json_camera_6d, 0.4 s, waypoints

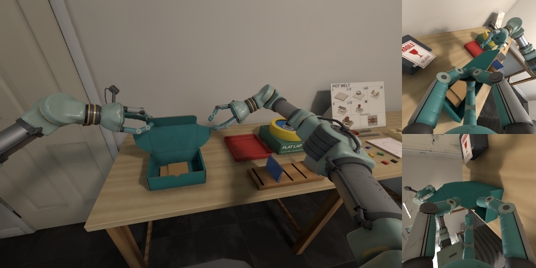R 56 -42 631, -88 45 17, 46 89 5, 35, tips 0 -26 147, 22 13 147, -22 13 147. L -187 -47 536, 76 6 65, 54 -62 -57, 1, tips 0 8 147, 4 -3 145, -12 -2 147. Camera 482, 0 -85 -52
{"right": {"position": [0.056, -0.042, 0.631], "rotation": [0.132, -0.121, 0.984, 0.460, 0.886, 0.047], "gripper": 0.035, "thumb": [0.000, -0.026, 0.147], "index": [0.022, 0.013, 0.147], "middle": [-0.022, 0.013, 0.147]}, "left": {"position": [-0.187, -0.047, 0.536], "rotation": [-0.367, -0.785, 0.499, 0.538, -0.617, -0.575], "gripper": 0.001, "thumb": [0.000, 0.008, 0.147], "index": [0.004, -0.003, 0.145], "middle": [-0.012, -0.002, 0.147]}}

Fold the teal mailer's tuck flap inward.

{"right": {"position": [0.056, -0.042, 0.632], "rotation": [0.132, -0.120, 0.984, 0.460, 0.887, 0.046], "gripper": 0.035, "thumb": [0.000, -0.026, 0.147], "index": [0.022, 0.013, 0.147], "middle": [-0.022, 0.013, 0.147]}, "left": {"position": [-0.185, -0.019, 0.545], "rotation": [-0.154, -0.988, 0.024, 0.682, -0.124, -0.721], "gripper": 0.000, "thumb": [0.000, -0.004, 0.141], "index": [-0.006, 0.004, 0.138], "middle": [0.006, 0.003, 0.138]}}
